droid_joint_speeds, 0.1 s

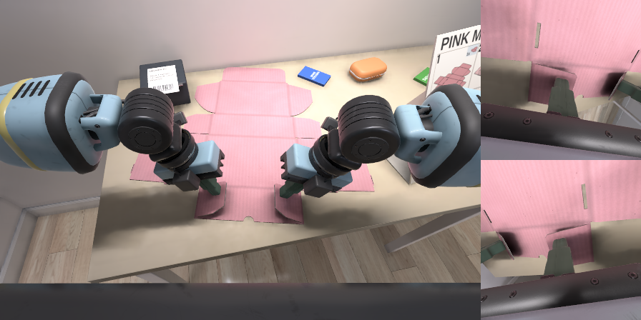R joints 106 45 -91 123 80 -65 81, 410 -95 838, 2 37 -93, -5 -93 -37, 0. L joints 110 37 -95 117 84 -64 77, 418 54 838, -3 -36 -93, -5 -93 37, 0. Torso joints 383. Base. Head 0 56. Camera 194 0 1274, 56 0 -83, 0 -100 0

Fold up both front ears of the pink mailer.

[-0.07, -0.04, -0.03, -0.04, -0.09, 0.04, 0.01, 1.00, -0.07, -0.03, -0.03, -0.04, -0.09, 0.04, 0.00, 1.00, 0.000, 0.000, 0.000, 0.00, 0.00, 0.00]
